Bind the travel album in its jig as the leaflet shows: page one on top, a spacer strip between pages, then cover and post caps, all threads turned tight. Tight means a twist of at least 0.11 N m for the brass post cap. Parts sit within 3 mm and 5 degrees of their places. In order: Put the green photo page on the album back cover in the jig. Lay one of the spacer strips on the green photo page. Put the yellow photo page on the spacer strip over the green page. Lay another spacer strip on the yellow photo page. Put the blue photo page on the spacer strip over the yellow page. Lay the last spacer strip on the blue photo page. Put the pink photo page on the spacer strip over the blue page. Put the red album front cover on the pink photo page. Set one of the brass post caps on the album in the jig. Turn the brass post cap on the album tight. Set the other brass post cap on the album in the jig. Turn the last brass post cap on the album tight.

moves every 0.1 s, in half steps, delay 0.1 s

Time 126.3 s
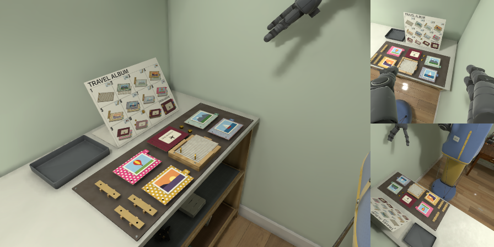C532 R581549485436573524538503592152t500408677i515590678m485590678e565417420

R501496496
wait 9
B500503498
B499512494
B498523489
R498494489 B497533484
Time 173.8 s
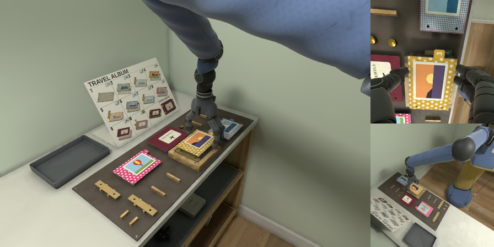C532 R521646457502600499581498441105t500435676i515562678m485562678e481494377

R501504498
R501500496t500509501i500493501m500493501
R501498496i500494501
R499498497t500508501m500494501
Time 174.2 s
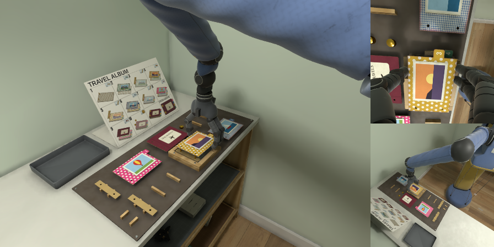C532 R521647457501600499581498441106t500434676i515562678m485562678e481494378

Rt500510501i500493500m500493500
R501498496t500513500i500491500m500490500
Rt500514500i500490500m500489500
R505496498m500490500
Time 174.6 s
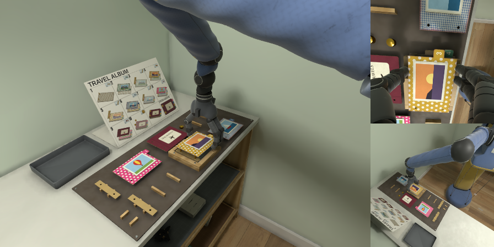C532 R520648457501600499581498441105t500435677i515562678m485562678e481495377

R504496499t500512500
Ri500491500m500491500
R501498498t500511500i500492500
Rt500511501m500492500
R501498498t500510501i500493500
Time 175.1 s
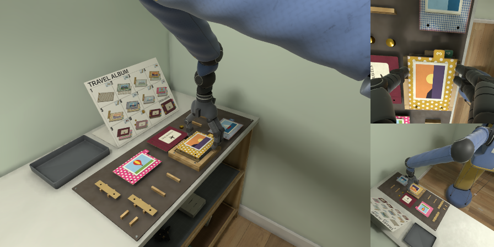C532 R520648457501600499581498441105t500434676i515562678m485562678e481495378

hold
Rm500493500
Rt500509500
hold
R503496499
R502496501
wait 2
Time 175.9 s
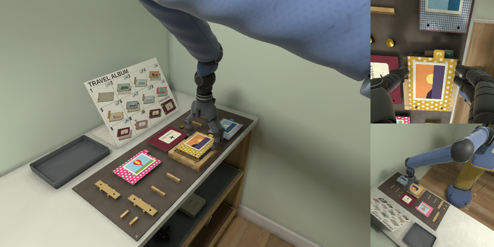C532 R520648457501600499581498441105t500434676i515562678m485562678e481495378

hold
R503496497
hold
R503496499
Ri500494501
Rt500508501
hold
Rt500510501i500493500
Rt500511501m500492501
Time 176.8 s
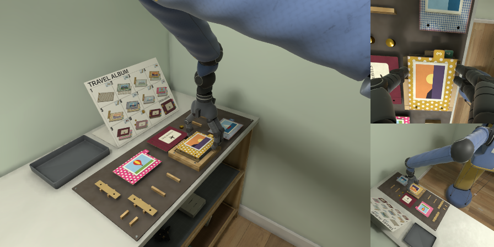C532 R520648457501600499581498441105t500434677i515562678m485562678e481495378

Rt500512501i500492500m500491501
Rt500512500
R502496501500498500500
Rt500513500i500491500m500490500
R502498501t500512500
hold
R503496499t500511500
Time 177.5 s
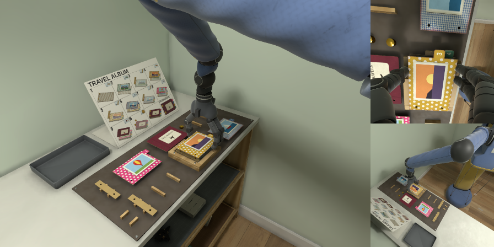C532 R520648457501600498581498442105t500435677i515563678m485562678e481495378

R503496497
R505496498
Rt500510500i500492500m500492500
Ri500493500
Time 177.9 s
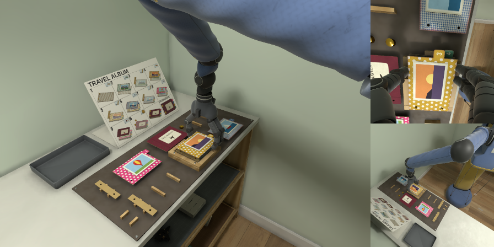C532 R521648457501600498581498442105t500434676i515562678m485562678e481495378

R502496501m500493500
Rt500509501
Rt500508501i500494501m500493501
hold
Ri500494500m500494500
R503494499t500511500i500492500m500491500
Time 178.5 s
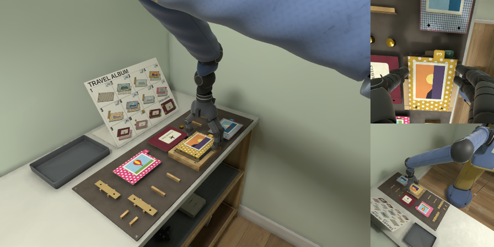C532 R520648457501600498581498442106t500434677i515563678m485562678e481495378

R503486499t500513500i500490500m500490500
R503478499i500491500
R503476499t500511500m500491500
R503478499i500492500
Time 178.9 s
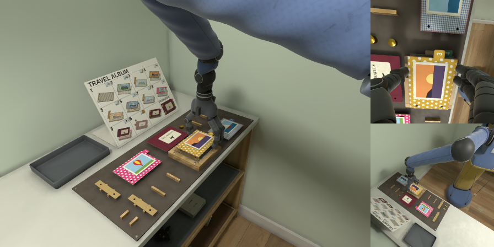C532 R521645457501600499581498442105t500435676i515562678m485562678e481493377

Rt500510500m500492500e506496506
Rt500509501i500493501
Ri500494501m500493501
Rt500508501
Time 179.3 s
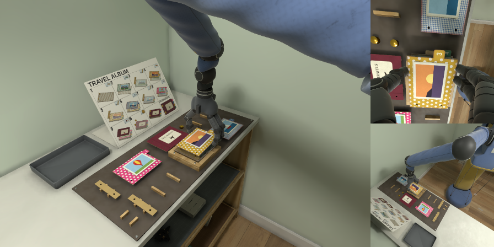C532 R521644457501600499581498442106t500434676i515562678m485562678e481492377

R501494498i500494500
Rt500512500i500492500m500491500
Rt500514500i500490500m500490500
hold
R501496496499500502500t500512501
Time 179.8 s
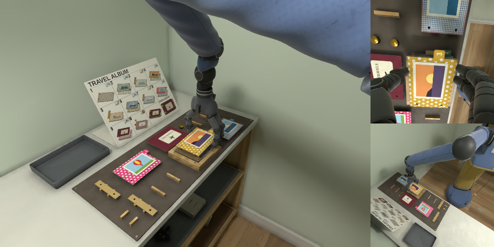C532 R521644457502600499581498442105t500435676i515562678m485562678e481492377

R501498496497500503500i500491501
R501504498
R501510498t500511500i500492500m500492500
R501512496
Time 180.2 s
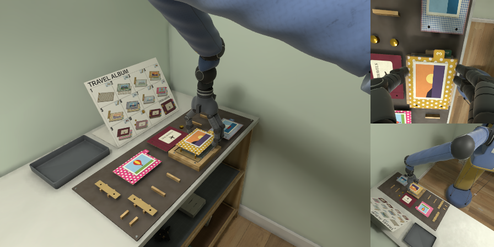C532 R520645457500600497581498442105t500434677i515562678m485562678e482492379

R501508496
R501502496
R501500496i500493500
R501498498t500510500m500493500
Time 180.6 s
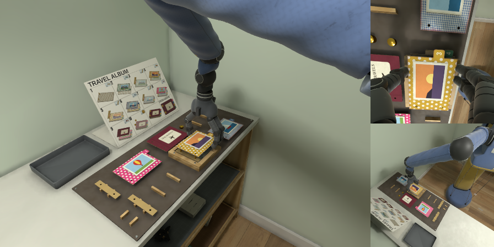C532 R520647457500600497581498442105t500434676i515562678m485562678e482494379

hold
R501498496t500509501
hold
Ri500493500
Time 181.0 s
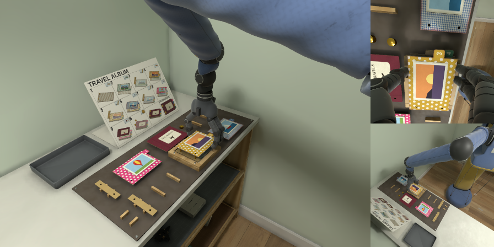C532 R520647457500600497581498442106t500434676i515562678m485562678e482494379

R503496499
hold
hold
R501498498
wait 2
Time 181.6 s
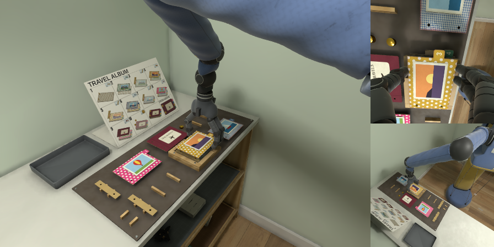C532 R520648457500600497581498442106t500434677i515562678m485562678e482494379

R503496499
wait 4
R501496496
hold
R503496497
hold
R501496498
hold
hold
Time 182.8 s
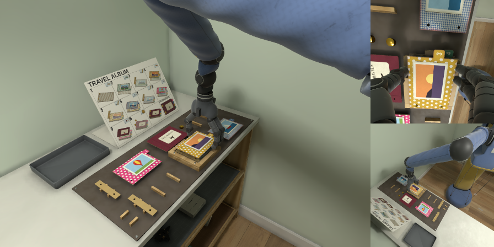C532 R520648457500600497581498442106t500434677i515562678m485562678e482494379

hold
R502496501
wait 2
R501496498
hold
R503498497
hold
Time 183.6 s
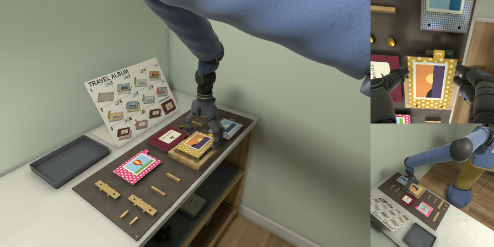C532 R520648457500600497581498442106t500434677i515562678m485562678e482494379

R504496499
hold
R501496498
R501496498
